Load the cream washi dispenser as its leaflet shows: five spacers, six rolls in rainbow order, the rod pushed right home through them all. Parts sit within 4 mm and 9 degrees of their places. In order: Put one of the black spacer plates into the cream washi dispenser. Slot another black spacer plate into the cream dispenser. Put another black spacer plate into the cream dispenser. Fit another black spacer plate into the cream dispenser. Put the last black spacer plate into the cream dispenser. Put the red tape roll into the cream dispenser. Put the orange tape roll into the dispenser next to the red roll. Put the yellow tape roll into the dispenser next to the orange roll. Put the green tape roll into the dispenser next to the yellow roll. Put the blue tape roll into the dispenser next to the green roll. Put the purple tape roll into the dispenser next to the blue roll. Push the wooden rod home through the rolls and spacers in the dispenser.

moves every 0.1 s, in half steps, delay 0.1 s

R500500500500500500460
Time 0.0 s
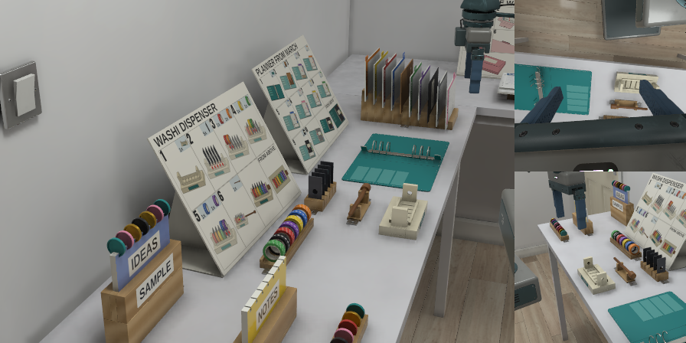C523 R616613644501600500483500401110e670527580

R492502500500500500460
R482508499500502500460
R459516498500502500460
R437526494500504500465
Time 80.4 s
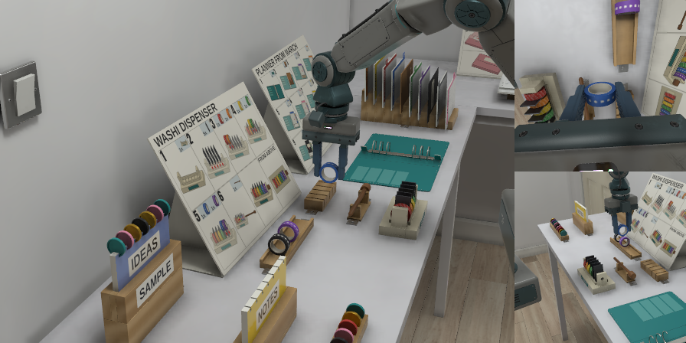C523 R542654611500600500406500535041e593546557

R598500537e539466524
R598500537
R598500535
R596502535
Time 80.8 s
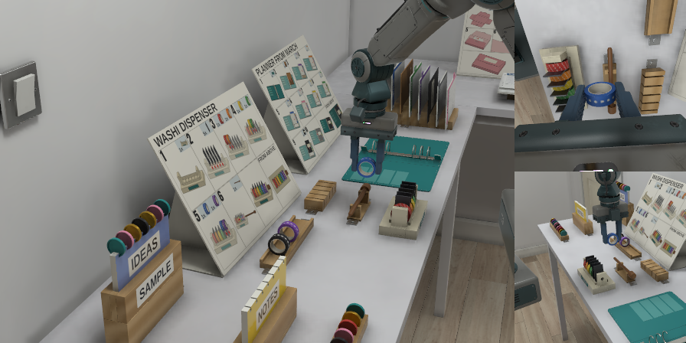C523 R562654619500600500406500534041e602539563

R587502532
R576500527
R555500520
R532500512
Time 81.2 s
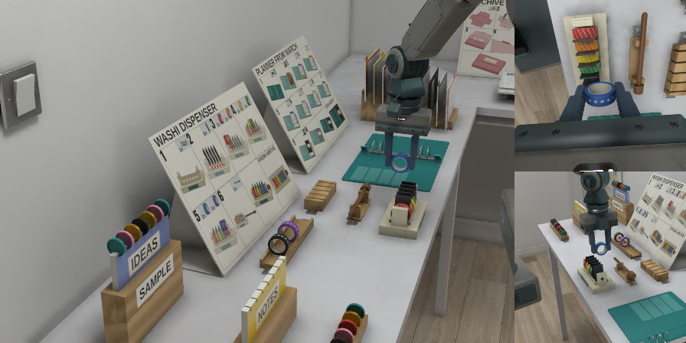C523 R580654625500600500406500534041e609534569

R513500505
hold
hold
hold
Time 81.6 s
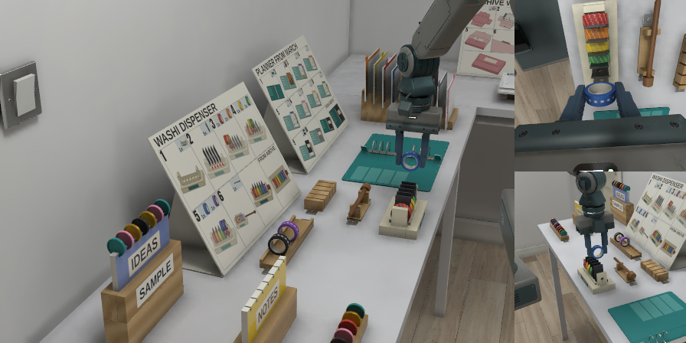C523 R583654627501600500406501534041e610534569

R497506495
R497512489
R495522486
R495528488
R496528493
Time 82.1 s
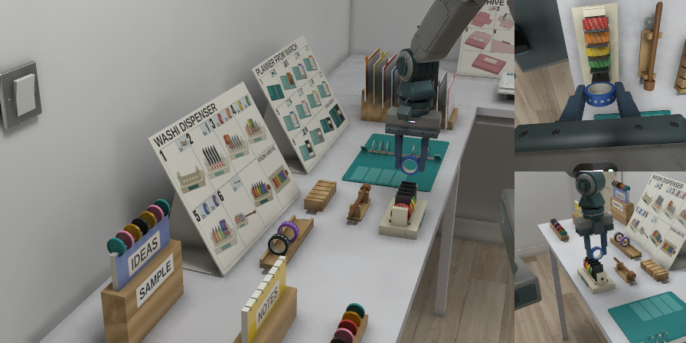C523 R582657624501600500406501534041e607535569

R499522496
R500516498
R500512500
R500508500
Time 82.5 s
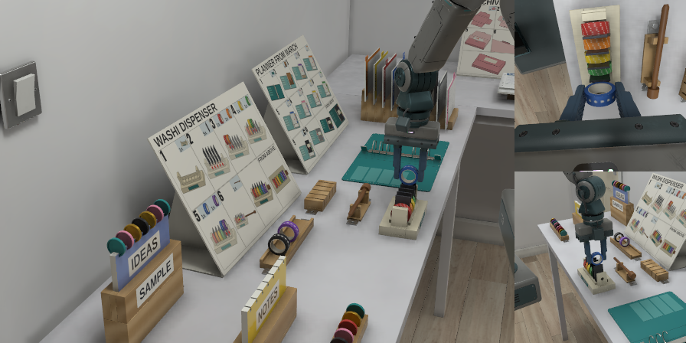C523 R582662624501600500406501534041e604537570

hold
hold
hold
R500510502
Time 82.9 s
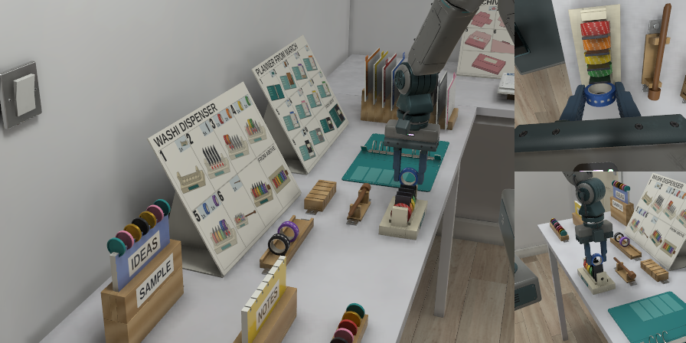C523 R582662624501600500406501534041e604537570

R500524502
R500542502e464522513
R502552500
R502546500
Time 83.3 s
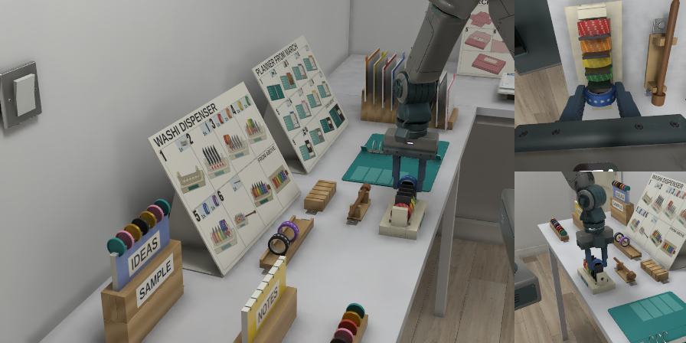C523 R582670624501600500406501534041e597541573

R502532500
R500518500
R500508500500498500511
hold
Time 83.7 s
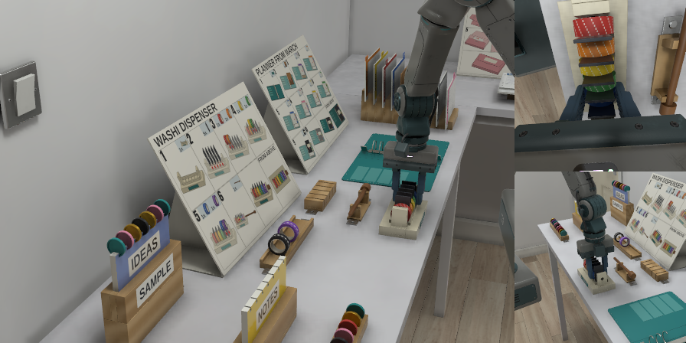C523 R582675624501600500406501533043e594543576

R500500500500500500500
hold
R500498500
R500490500
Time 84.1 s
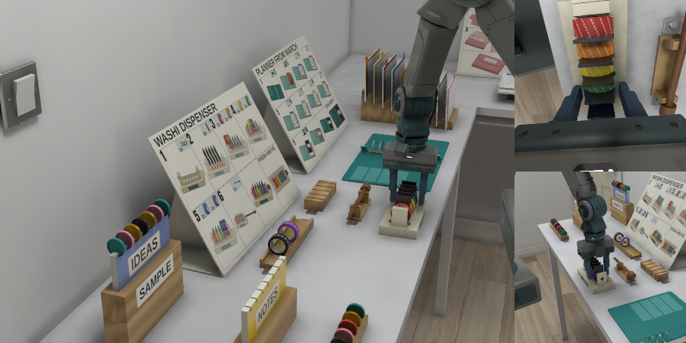C523 R582675624501600500406501533052e594543576

R500476500
R500454500
R497436497500500500504
R480434489
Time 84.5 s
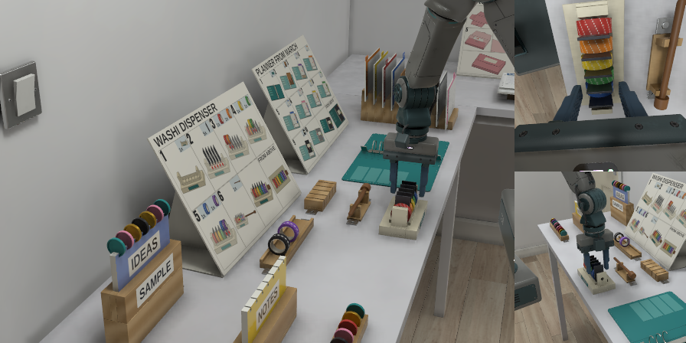C523 R581666624500600500406500533054e601539572

R460446479
R434468467
R414488457
R407500454
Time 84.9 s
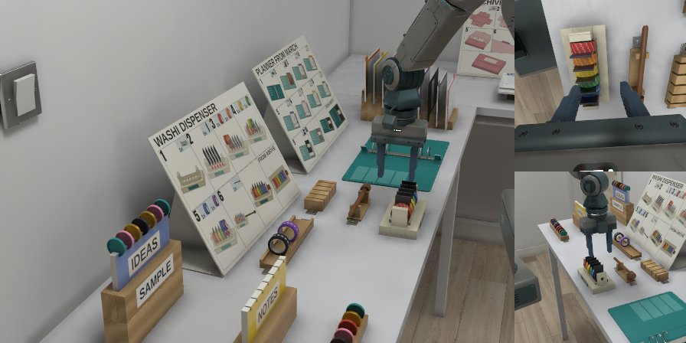C523 R569658617501600500406501533056e602539563

R405502453
R407500452500502502500e462532462
R407500452e464534462
R407500452e465536466
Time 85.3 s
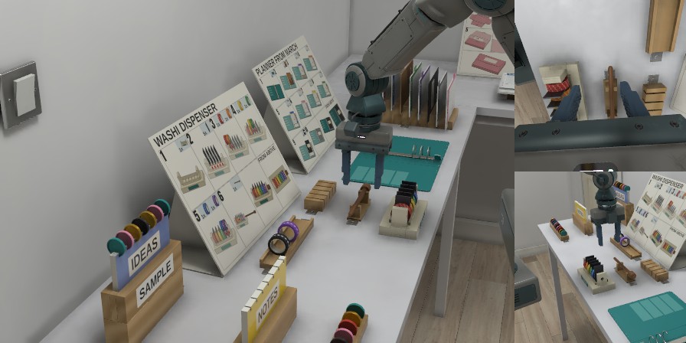C523 R549659607501600500406501534056e595545555

R407500454
R407498454
R407500452
R409504454
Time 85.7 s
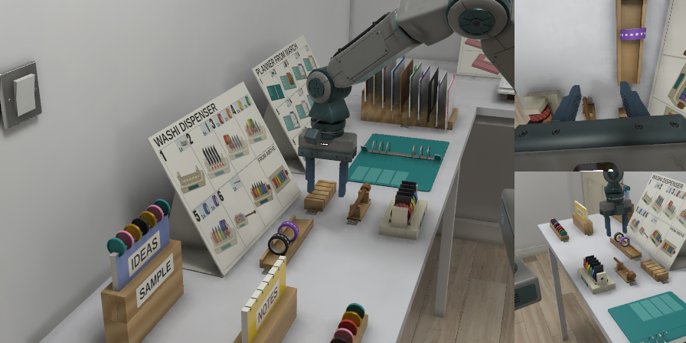C523 R530659597501600500406501534056e587554549

R414512457
R436530467
R458544479
R480542491
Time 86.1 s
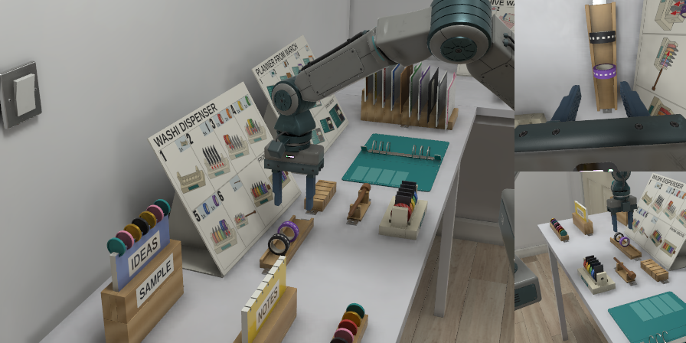C523 R516664589501600500406501534056e580563547

R492530498
R500514500
hold
hold
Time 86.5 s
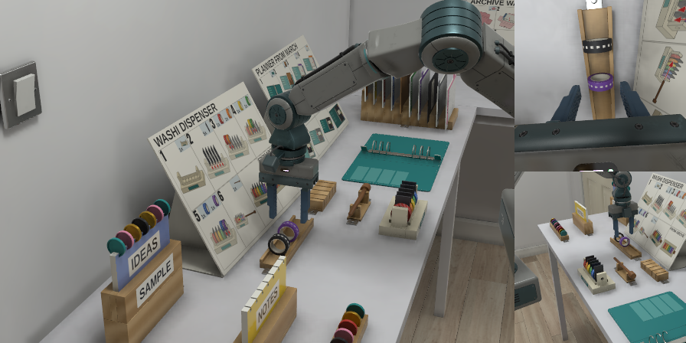C523 R515668589501600500406501534056e578565547

hold
R500510500
R500520500
R500532502e486520497
R500538500
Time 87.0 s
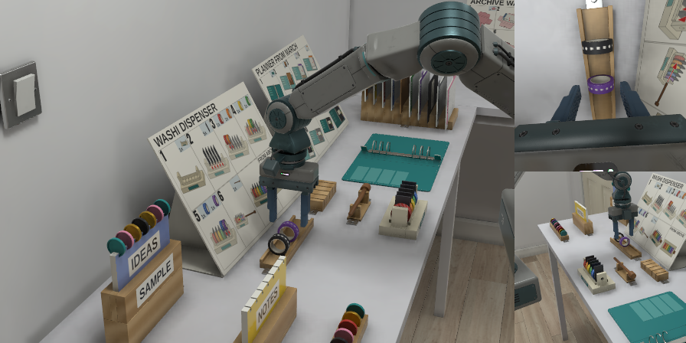C523 R515672589501600500406501535056e576567547

R500536500
R502526500
R501512502
hold
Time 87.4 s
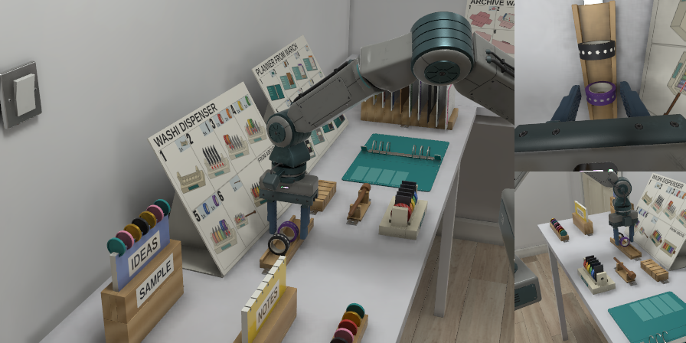C523 R515678589501600500406501534056e574570547

R500500500
R500500500498500500460
R500500500498500500460
R500500500500500500460
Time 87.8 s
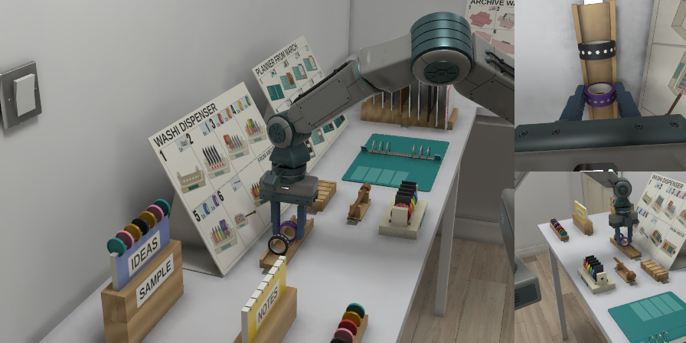C523 R515678589501600499406501535041e574570547

hold
R500494500
R500484502
R500464500
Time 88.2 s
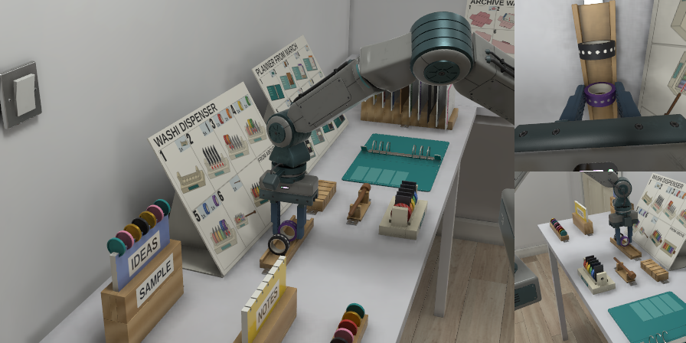C523 R515677589501600499406501534041e575569547

R500440500
R505420503
R515406508
R534418519e543450503
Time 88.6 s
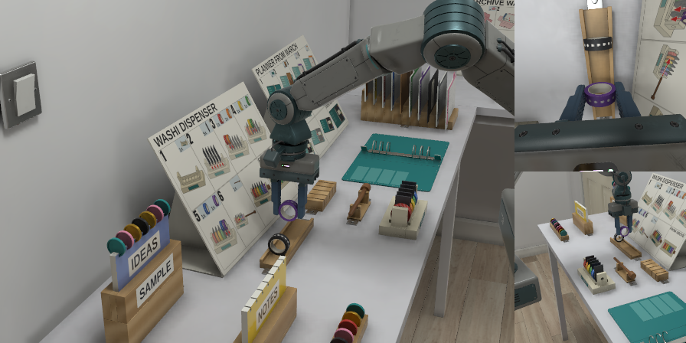C523 R516661590500600500406501534041e581561547

R561446536e543452509
R581476547e542454515
R590492552e538456520
R592498552e535460523
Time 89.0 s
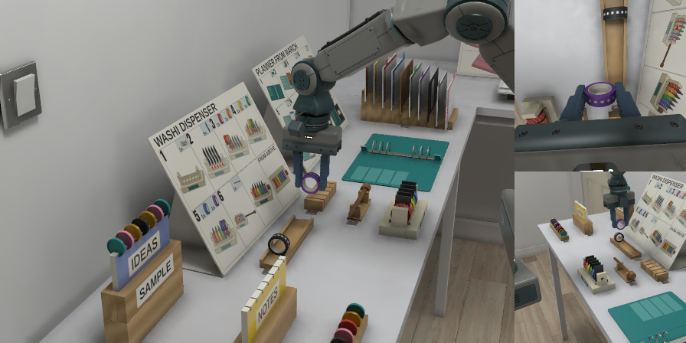C523 R531654599500600499406500534041e590551550

R592502552e534464527
R593502555e533466531
R593500555e533468533
R592500552e531470533
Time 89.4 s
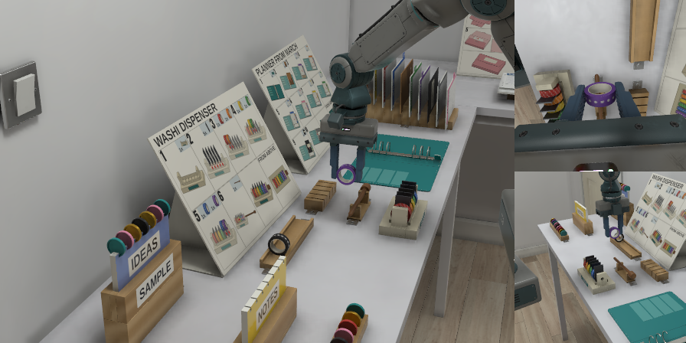C523 R551654610500600499406500534041e597543557

R592502552
R592502552
R591500554
R586500551500498498500
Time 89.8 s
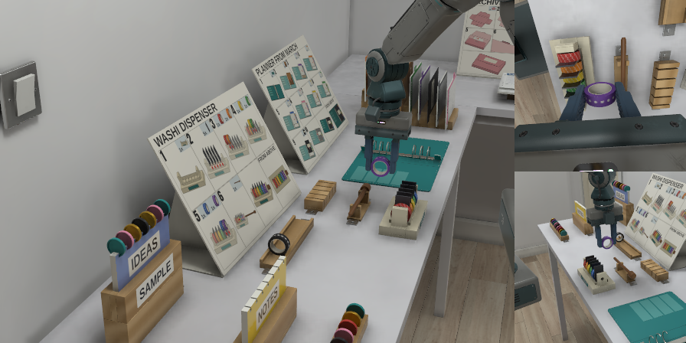C523 R570654621500600499406500534041e604537565

R577500544
R560500534
R540500522
R521500514
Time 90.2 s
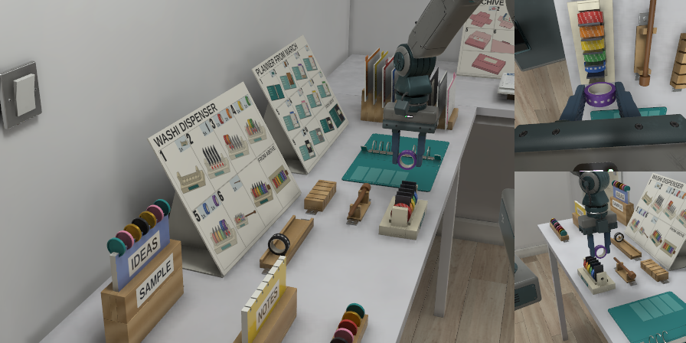C523 R583654629501600499406501533041e609534571

R509500504
R502500500
hold
hold
R499510498
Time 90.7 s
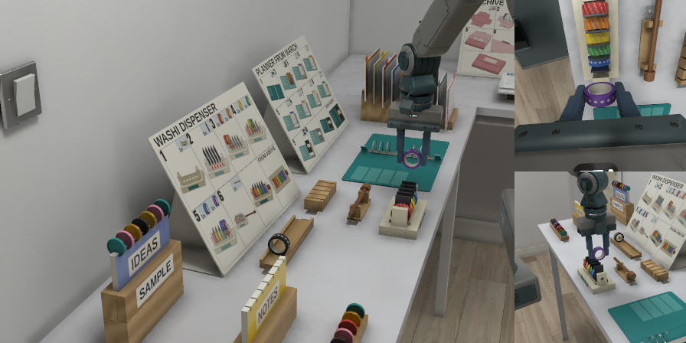C523 R584654630501600500406501533041e609534572

R497520495
R497528495
R497532497
R500530500
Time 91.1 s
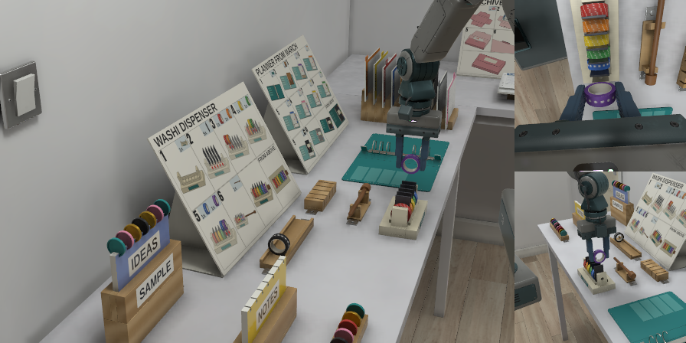C523 R583658629501600500406501534041e605536573

R500528500
R500528498
R499532498
R498540500
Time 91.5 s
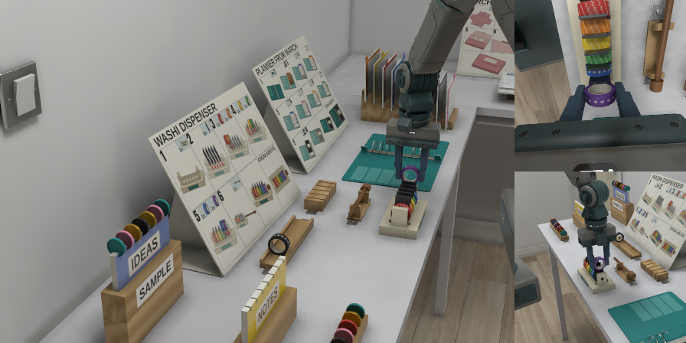C523 R583665629501600500406501533041e600539576

R500546500e464524520
R502542500e471522517
R502530500
R500516500
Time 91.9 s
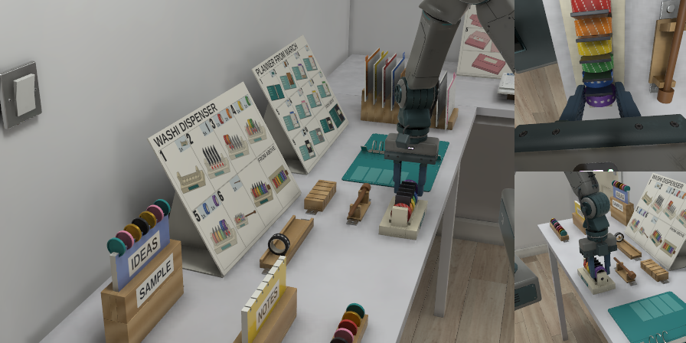C523 R583674628501600499406501533041e594543579

R500506500500500500511
R500502500
hold
hold
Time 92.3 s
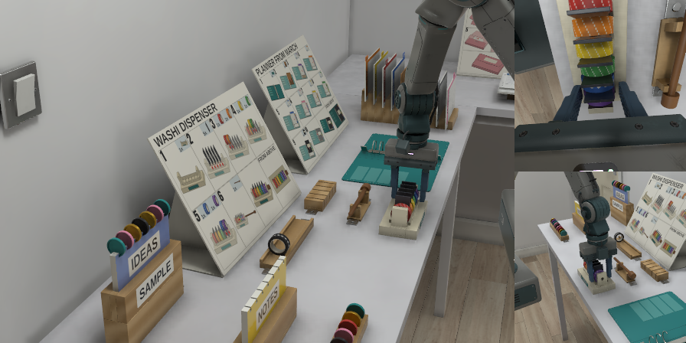C523 R583675628501600499406501534052e594544580

R500498500
R500488500
R500472500
R500446500
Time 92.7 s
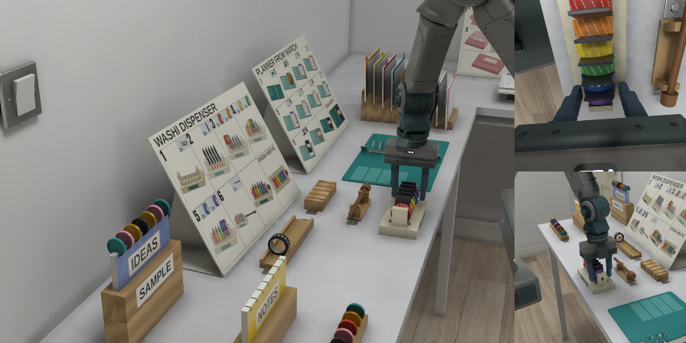C523 R583673629501600499406501534052e595542578

R495430503500500500484
R473434518
R445452538500502500500
R422478554
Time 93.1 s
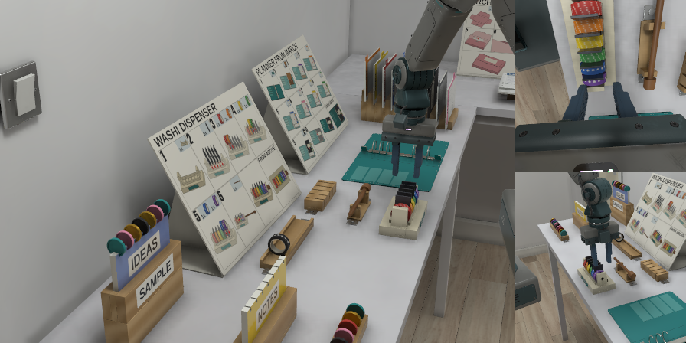C523 R578660632501600500406501534036e600539574

R416498561
R429524550
R449542537501502502500
R472542520
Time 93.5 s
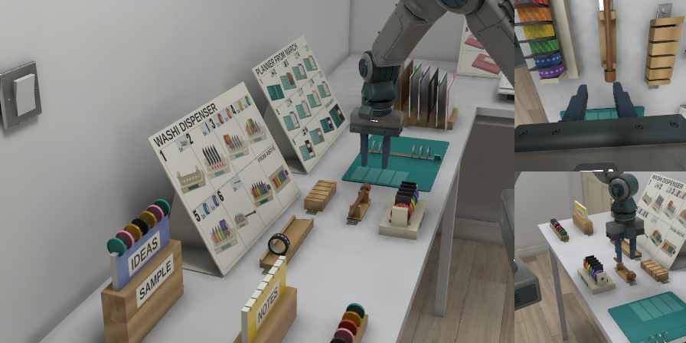C523 R563663643501600499406501535036e588549579

R488532507
R498518501
hold
hold
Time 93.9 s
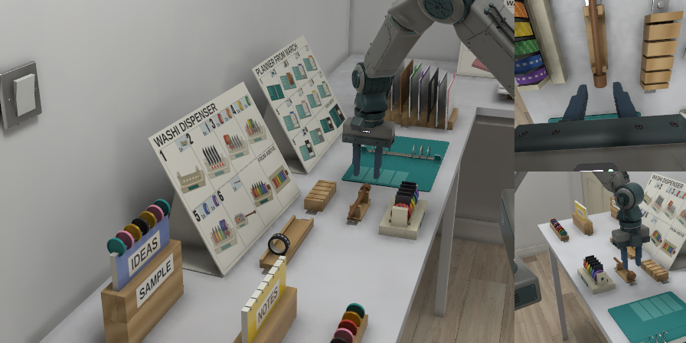C523 R561668644500600500406500535036e585551581

hold
R500510500e490508499
R500522500498500500500
R500534500
R500540502
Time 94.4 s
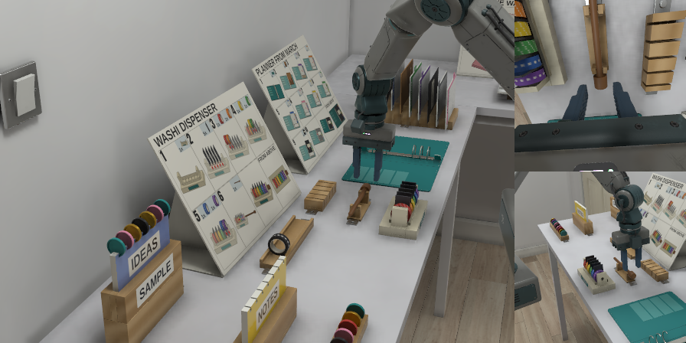C523 R561671643500600499406500535036e582554582

R501536502
R500526500
R500512500
hold
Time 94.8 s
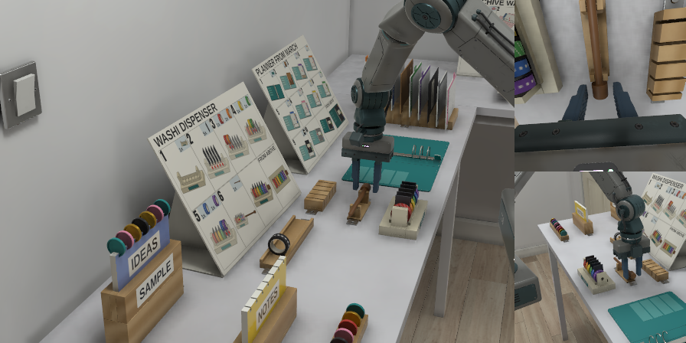C523 R561678644500600499406500535036e580557585

R500500500
R500500500500498500464
hold
hold
